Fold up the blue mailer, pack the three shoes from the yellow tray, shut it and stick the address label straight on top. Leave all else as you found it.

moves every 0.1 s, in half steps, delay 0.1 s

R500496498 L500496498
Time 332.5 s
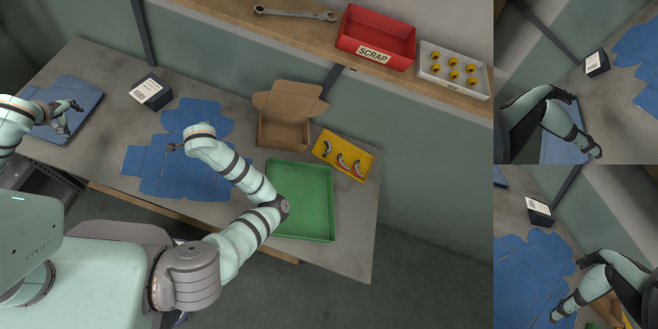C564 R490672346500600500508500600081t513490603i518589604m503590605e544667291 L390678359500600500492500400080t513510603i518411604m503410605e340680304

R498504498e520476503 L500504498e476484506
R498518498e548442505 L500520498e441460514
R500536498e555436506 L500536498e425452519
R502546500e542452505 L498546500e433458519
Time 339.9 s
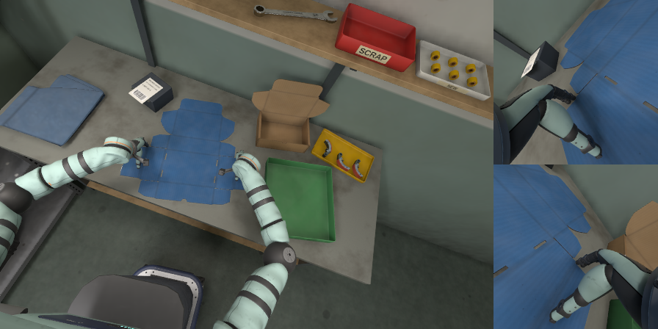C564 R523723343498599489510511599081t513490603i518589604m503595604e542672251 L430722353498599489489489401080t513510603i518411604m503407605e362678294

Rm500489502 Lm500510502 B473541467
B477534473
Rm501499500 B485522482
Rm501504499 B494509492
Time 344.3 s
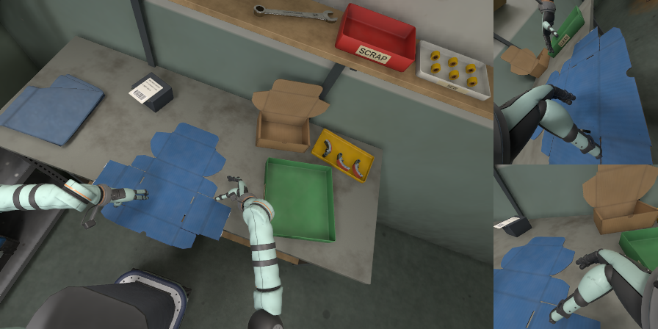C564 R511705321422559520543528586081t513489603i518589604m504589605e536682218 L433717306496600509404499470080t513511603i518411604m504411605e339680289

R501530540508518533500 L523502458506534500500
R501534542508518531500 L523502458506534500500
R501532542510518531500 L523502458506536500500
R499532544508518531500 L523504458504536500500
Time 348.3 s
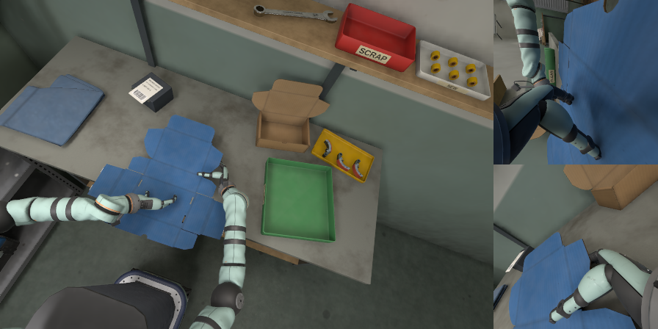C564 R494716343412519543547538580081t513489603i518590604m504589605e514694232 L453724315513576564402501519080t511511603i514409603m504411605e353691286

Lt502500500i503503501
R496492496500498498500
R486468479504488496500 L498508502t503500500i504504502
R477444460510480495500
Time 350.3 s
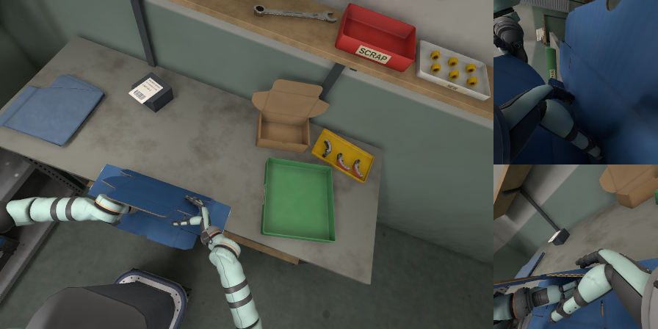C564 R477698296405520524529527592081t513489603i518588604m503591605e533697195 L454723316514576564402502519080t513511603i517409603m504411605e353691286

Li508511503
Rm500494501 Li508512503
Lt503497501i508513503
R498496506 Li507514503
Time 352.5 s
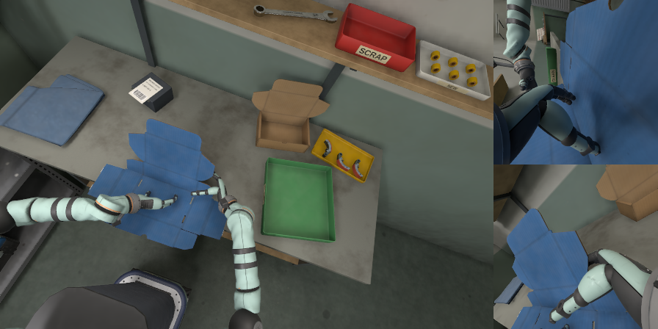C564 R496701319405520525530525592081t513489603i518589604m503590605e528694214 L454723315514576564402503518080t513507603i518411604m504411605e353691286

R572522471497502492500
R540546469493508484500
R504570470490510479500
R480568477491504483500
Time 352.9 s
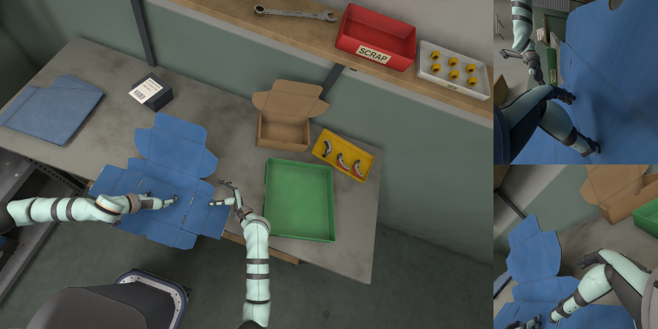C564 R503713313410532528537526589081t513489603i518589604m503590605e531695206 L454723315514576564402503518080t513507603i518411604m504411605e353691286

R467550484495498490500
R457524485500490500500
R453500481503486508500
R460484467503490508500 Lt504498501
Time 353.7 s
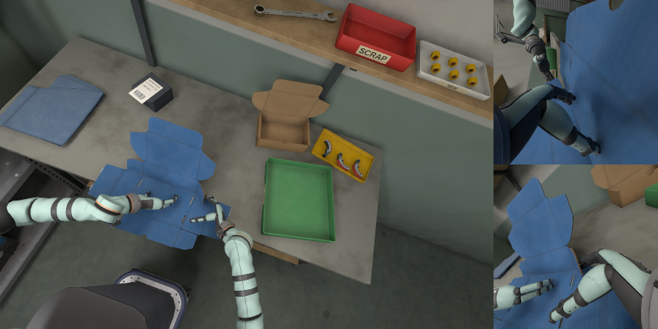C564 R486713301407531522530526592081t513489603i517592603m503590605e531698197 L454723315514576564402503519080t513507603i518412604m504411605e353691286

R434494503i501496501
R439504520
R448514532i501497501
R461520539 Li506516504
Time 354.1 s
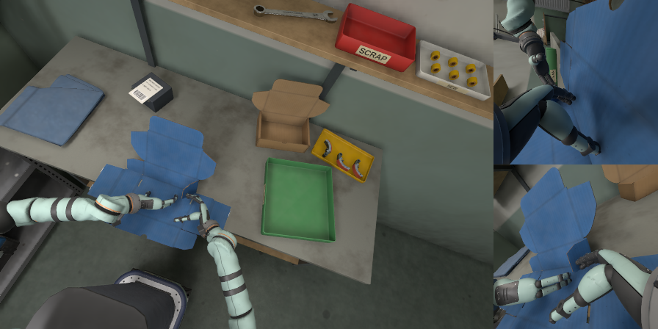C564 R473714304407530521530526592081t513489603i518588604m503589605e526702202 L454723315514576564402503519080t513507603i518412604m504411605e353691286

R471520538i500501500
R484512525 Li506515503
Rm500501500
hold
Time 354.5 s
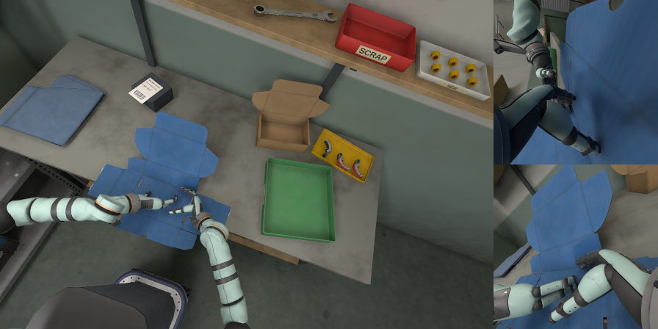C564 R469717310407530521530526592081t513489603i518589604m504589605e522703208 L454723315514576564402503519080t513507603i518412604m504411605e353691286

R504496496
R526484476
R551472458
R572474465
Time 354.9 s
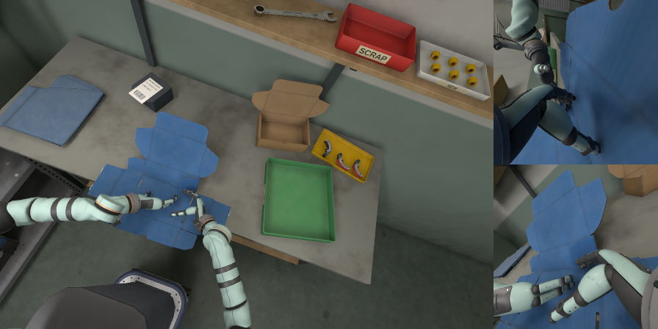C564 R477714304407531522530526592081t513489603i518589604m504590605e527701202 L454723315514576564402502519080t513507603i518412604m504411605e353691286

R579486482e528480472
R552492494
R516496499 Lt505498500
hold
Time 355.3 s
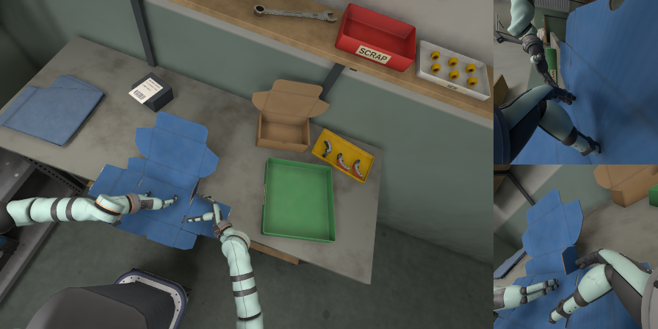C564 R487712302407530521530526592081t513489603i518589604m504590605e531698198 L454723315514576564402503519080t513507603i518412604m504411605e353691286

hold
hold
hold
R498498502 Lt506499500
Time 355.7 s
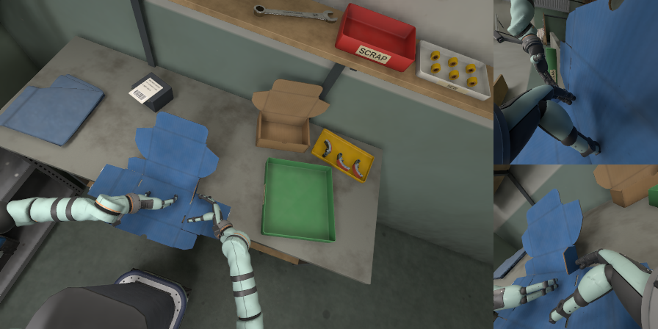C564 R487712302407530521530526592081t513489603i518589604m504590605e531698198 L454723315514576564402502519080t513507603i518412604m504411605e353691286

R498500504
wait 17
Lt505498500
hold
hold
hold
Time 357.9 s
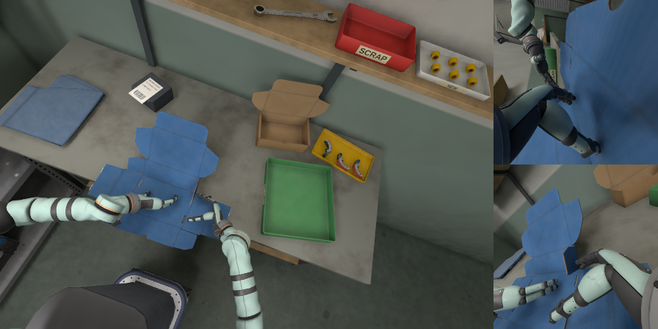C564 R487713303407530521530526592081t513489603i518589604m504590605e531698199 L454723315514576564402503519080t513507602i518412604m504411605e353691286

hold
Lt504499500
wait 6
R489496489514500493500 L492492503490498507500
R480492477527498486500 L490474503480496507500
R478490471533498484500 L488476505472496508500t499501501i504512502
R476490468533498484500 L490484505467496508500t497503501i499495500
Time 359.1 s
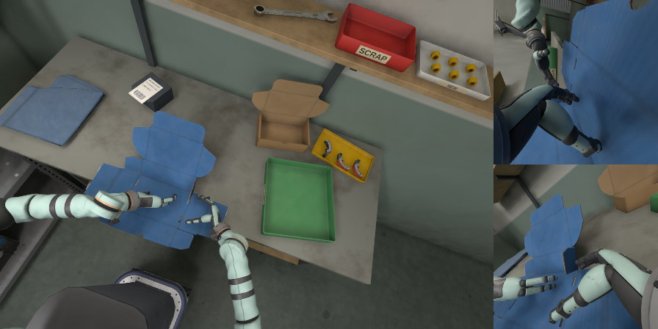C564 R484712300409534525530512595081t513489603i518589604m504590605e529702193 L453721316511582556401502517076t517506603i523425607m504411605e353686290

R476490466533498484500 L490492507464496507500i495487498
R476492466533496484500 L490494507462496505500t498502500i496487497
R476494468533496484500 L491496509462494505500t499501500i496492498
R476494468533498484500 L491496509464494505500
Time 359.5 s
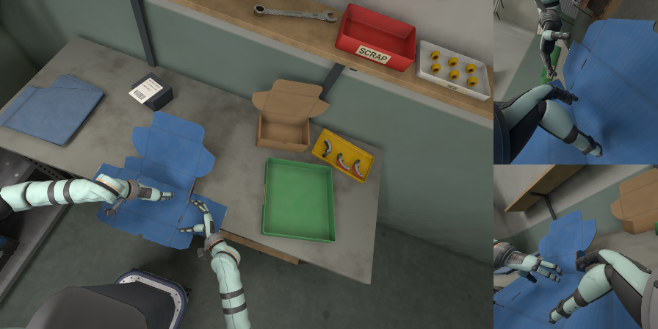C564 R480711293414539532528484595081t513489603i518589604m504590605e523707184 L451720317506595532401501513080t513510603i520414605m504411605e355679294

R473494464533498484500 L493496509462496505500
R473492462533496484500e459526463 L493498509462496505500
R473492462533496484500 L492500507466494502500
R473496462533498482500 L492506507470494502500
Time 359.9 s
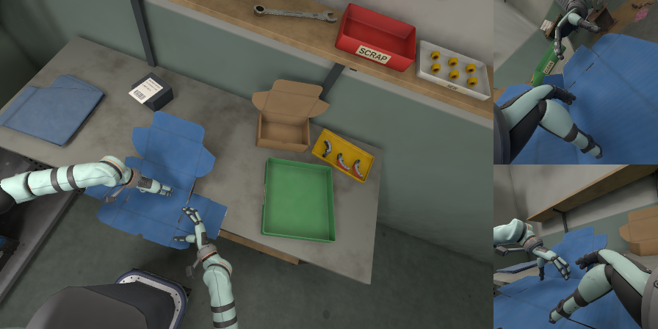C564 R474710286418540541523458588081t513489603i518589604m504590605e515712175 L449720318501600505400501509080t513510603i518411604m504411605e358676295

R473496462535498482500 L494520504482498503500
R471496462533496484500 L496532500494500500500
R471500462531496484500 L498524498498500500500
R473510464529496486500
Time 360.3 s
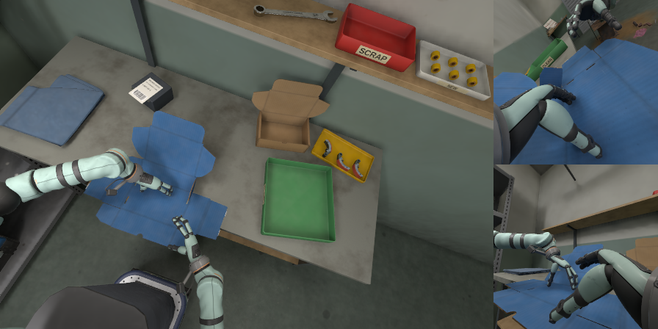C564 R469709278423540549514435575081t513489603i518589604m504590605e501717167 L449723319502600494400502507080t513510603i518411604m504411604e360678295

R474536478519498491500
R477558494508500495500 L500516498m500500502
R487554511
R496538524
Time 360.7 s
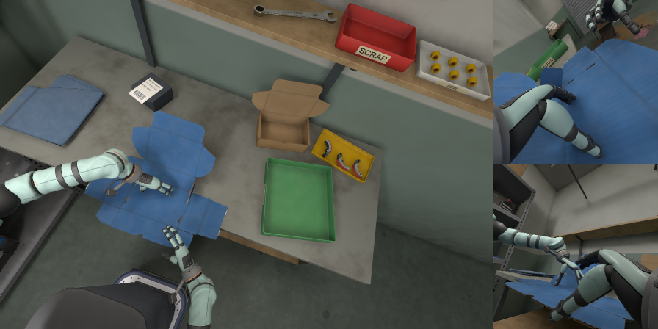C564 R463718274425538554510426566081t513489603i518589604m504590605e488720166 L449723319502600493400503507080t513511603i518411604m504411604e360678295

R507518540
R515498547 Lm500499502
R513474535
R508452522 Lm501500502
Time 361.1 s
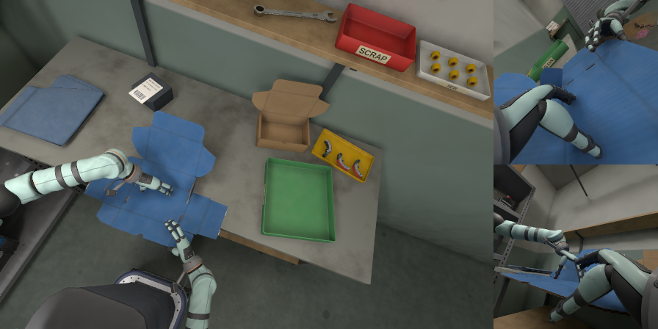C564 R465721282424538553509426566081t515485602i518589604m504590605e491721173 L449723319503600494400503507080t512510603i518411604m501410605e360678295

R504438522t497507502 Lt501501500
R504434528t497509503
R509442539t497510504 Lm503501502
R513452549t498510503 Lm504501502
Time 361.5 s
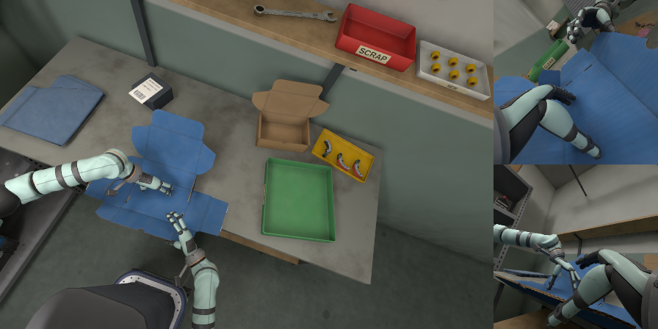C564 R467709287425539553509426567081t513485602i518589604m504590605e500719179 L449723319503600494400503506080t511510603i518411604m500409605e360678295

R516468559t499509503 Lt503501500
R516486563 Lm505502502
R516502561t501507502
R516514553 Lt502501500m505502502
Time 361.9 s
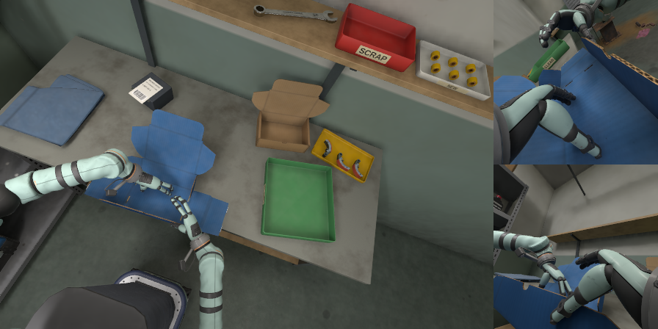C564 R470705299424538553509426567081t513488603i518589604m504590605e503718192 L449723319503600494400503506080t512510603i518411604m501409605e359678295

R510512533t498509503 Lm506503502
Lt502502500
Rt495509502 Lm507503501
Lm507504501
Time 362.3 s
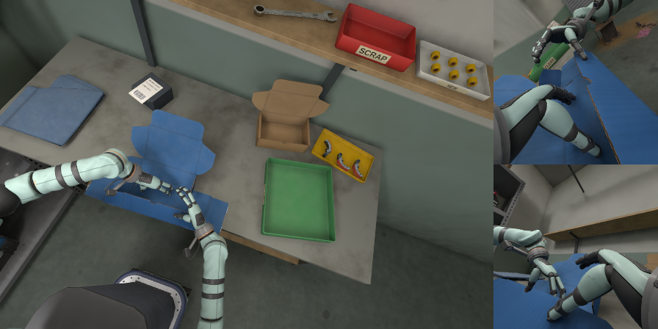C564 R472707305424538553509426567081t516489603i518589604m504590605e502718196 L449723320503600494400504506080t513510603i518411604m502409605e359678295

Rt494507502
Rt493506502
Rt493506501 Lm503505502
Rt493505501 Lt503502500
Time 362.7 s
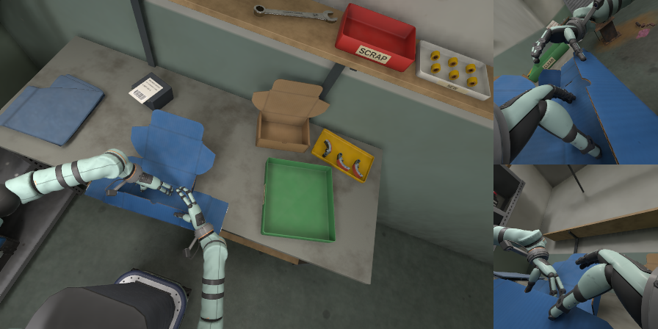C564 R472707305424538553509426567081t514492604i518589604m504590605e502718196 L449723319503600494400503506080t512511603i518411604m506409605e360678295

Rt493504500 Lm502506502
hold
Rt494503500
Rt494502500 Lt502501500m501507502
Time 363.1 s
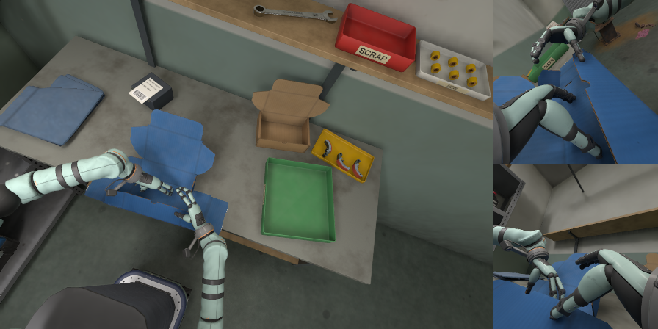C564 R472707305424538553509426567081t513492604i518589604m504590605e502718196 L449723319503600493400503507080t513511603i518411604m507409605e360678295

Lm500507502
Rt494502500
Rt494501500 Lm499508502
R500496496
R492488470t494500499 Lm499508503
R484482441 Lt502500500m498508503
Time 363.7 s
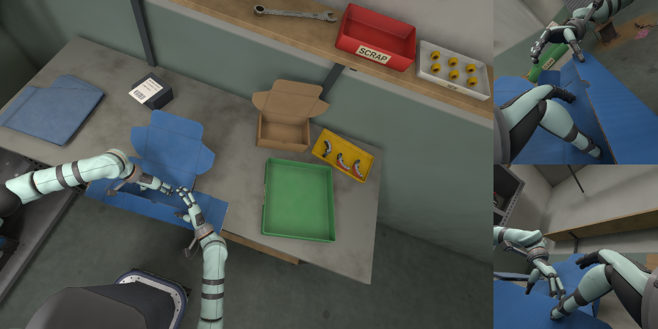C564 R472706304425538553509426567081t512493604i518589604m504590605e502718193 L449723319503600493400503507080t513511603i518411604m506409605e360678295

R481500429498504504500t496497499
R483520435495508508500t498497499
R489518461496506506500t502497500 Lm497509502
Rt505498500
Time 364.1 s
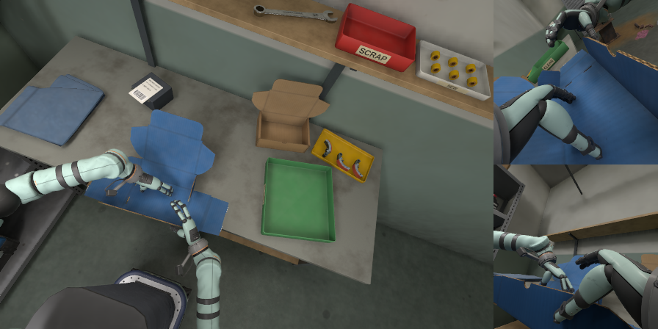C564 R468708290426537555515428568081t507491603i518589604m504590605e499720179 L449723319503600493400504507080t512511603i518411604m505409605e360678295

R500500500
R500500500500500500500 Lt503499500m497510502
R500498500
Rt501500500
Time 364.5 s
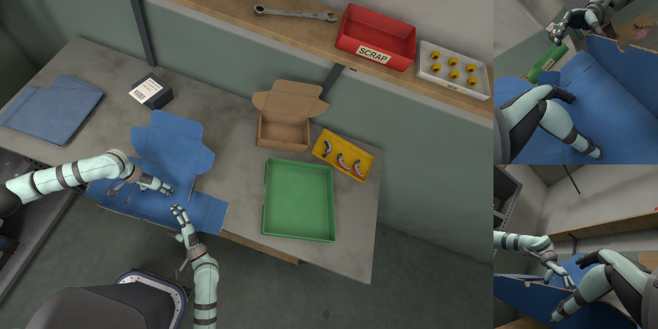C564 R468708290426537556515428568081t512489603i518589604m504590605e498720179 L449723319503600493400504508080t513512603i518411604m505410605e360678295

Lt503498501
Lt503498501m497510502
Lt503497501
R508502499 Lt503496501
R536510497500498500500 Lm496510502
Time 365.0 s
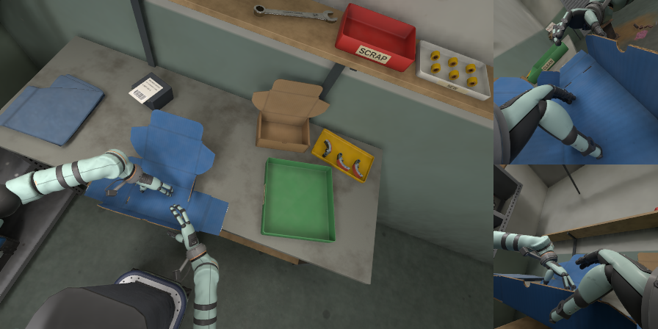C564 R468708290426537556515428568081t513489603i518589604m504590605e499720179 L449723319503600493400504508080t513511603i518411604m504409605e360678295

R564516497500496500500 Lt502496501
R574514501500494500500 Lt502495501m496511503
R565508511
R541496535500498500500 Lm497512503
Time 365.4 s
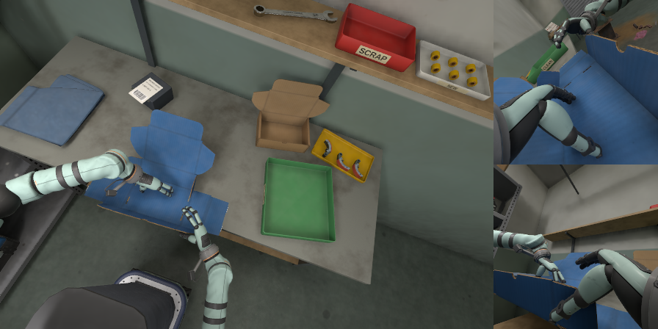C564 R481711289424537553513428568081t513489603i518589604m504590605e503718181 L449723318503600493400503508080t513509603i518411604m504409605e360678295

R516486557 Lt502496501
R493484565498498498500 Lm497512502
R472484560500494498500t499502501 Lt502496500
R453490549500488500500 Lt502497500m498512502
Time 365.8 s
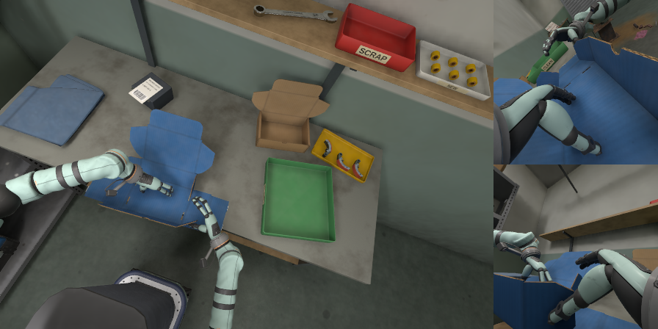C564 R483708302422537551511428569081t514486602i518589604m504590605e506716194 L449723319503600493400503508080t514508603i518411604m502409605e360678295

R438496536500484500500t499504501 Lt502498499
R433504519500484500500t499505502 Lt502498500m499512502
R432512503500482500500t499505502 Lt501498500m499512502
R439516488500484500500
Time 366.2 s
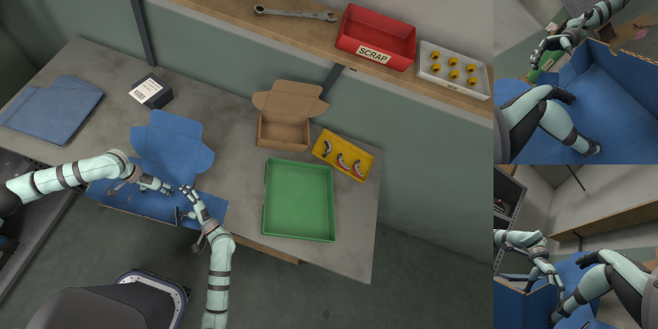C564 R471709307417537542503428569081t512489603i518589604m504590605e503716203 L450723319503600493400503508080t515508602i518411604m502410605e360678295

R453516481500486500500 Lt500497501m500512502
R473510486t501500500
Rt501499500 Lt499497501
hold
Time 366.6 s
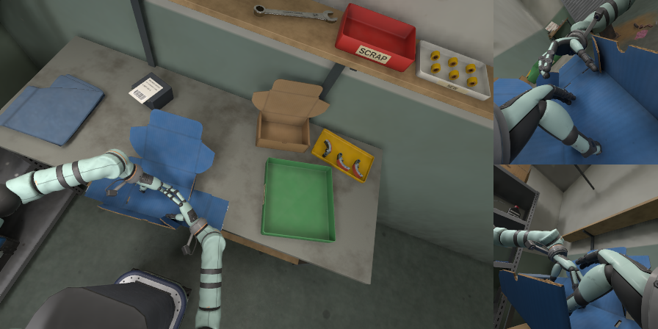C564 R462712304414537535497428569081t512492604i518589604m504590605e500717202 L449723319503600493400503507080t515508603i518411604m502410605e360678295

R508496501500502500500t501498500
R543484507500512500500t501497499 Lt499497500
R575476507500522500500 Lm500513502
R587480488500528500500t501497499 Lt498497500
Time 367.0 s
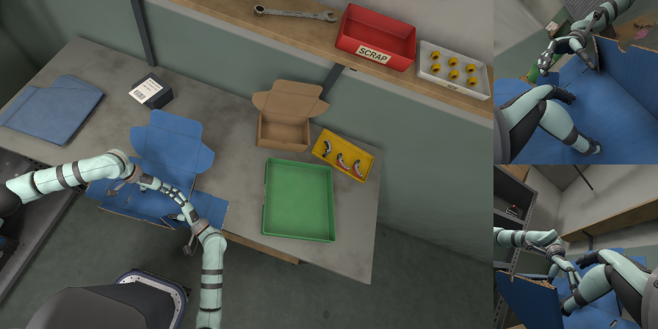C564 R471709305417537542503428569081t512490603i518589604m504590605e503717200 L449723319502600493400503507080t514508603i518411604m503410605e360678295

R580486472500526500500 Lm501513502
R549492479500516500500
Rt500501500
Rt500501500 Lt498498500
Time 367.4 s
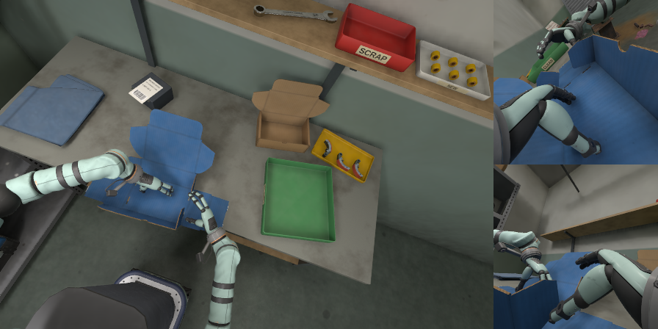C564 R483708301423537552512428568081t513489603i518589604m504590605e505717193 L449723319502600494400503507080t514507603i518411604m503410605e360678295

Lm501513502
R498498500 Lt497498500m501514502
hold
hold
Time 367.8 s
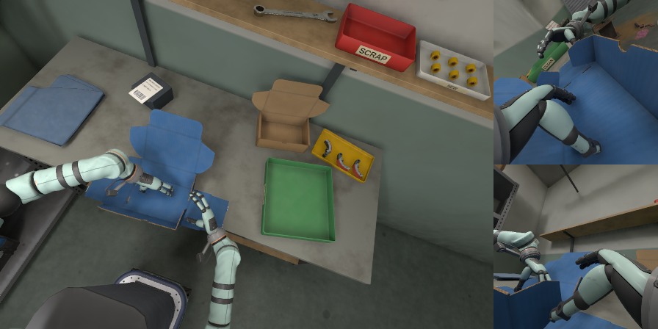C564 R483708301423537552512428568081t513490603i518589604m504590605e505717193 L450723319502600494400503507080t514507602i518411604m503410605e360678295

hold
L494518500500508506500
L496516500500514506500
L496516500498516506500t497498500
L498516500498516506500t497498500m502513503
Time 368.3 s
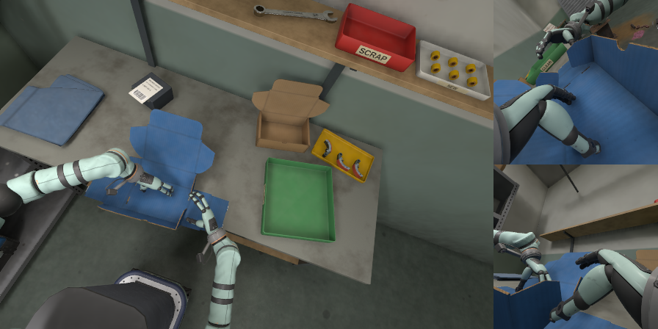C564 R482708301423537552512428568081t513490603i518589604m504590605e505717193 L450723319502600494401503513080t514507602i518411604m502411605e362678295

hold
L496518496500506506500
L494518496t500502501m502508502
Lm503507502
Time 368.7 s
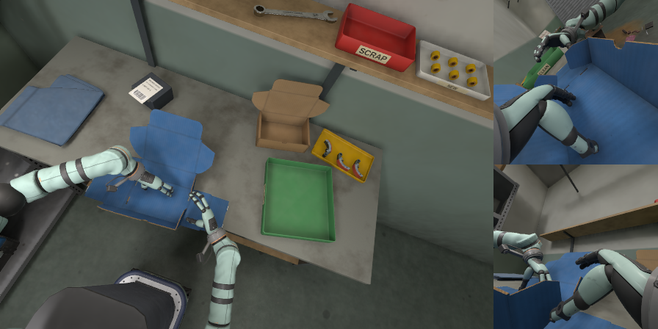C564 R482708301423537552512428568081t513490603i518589604m504590605e505717193 L450723319503600494402504519080t512505602i518411604m502415606e363678295

Lt501501501m503506502
Lm503505502
Lt501500500m503504502
Lm503503502
L496518496498504506500t502501499m504503502
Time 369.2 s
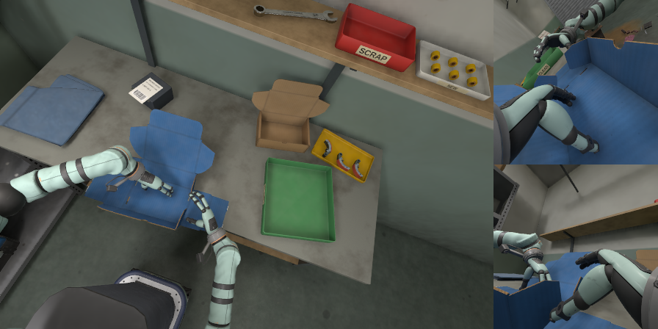C564 R482708301423537552512428568081t513490603i518589604m504590605e505717192 L450723320502600494402503519079t512505604i518411604m503414606e363678295

L498518496498510506500m504502502
L498520496498516506500t502501500m504501502
L500520496500518506500m504500501
L500518496501514508500m504499501
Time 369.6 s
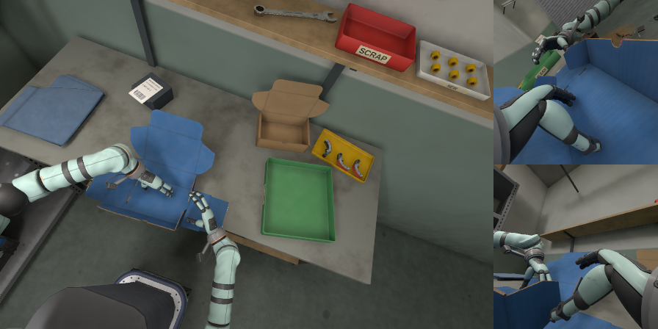C564 R482708301423537552512428568081t513490603i518589604m504590605e505717193 L450723320502600494404504527080t517506604i518411604m503415606e365678295

L500520496499510508500t497499500m504498501
Lt496499500m504497501
Lm504496501
Lt495499500m504495501
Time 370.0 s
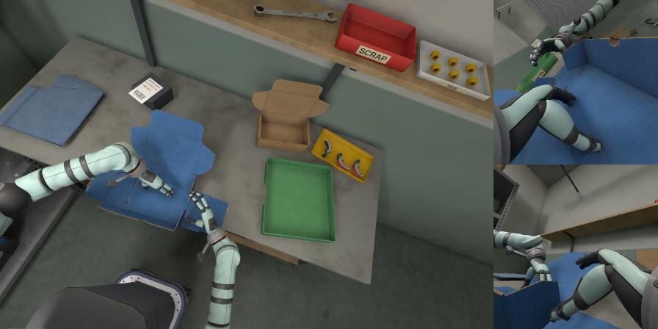C564 R482708301423537552512428568081t513490603i518589604m504590605e505717193 L450723320502600494404503529080t515506604i518411604m504415606e367677295

Lm504494500
Lt495499499
Lm503493500
R504500496498500500500
R524506474484498503500
R548512448470496506500e568468447 Lt496499500m502495500
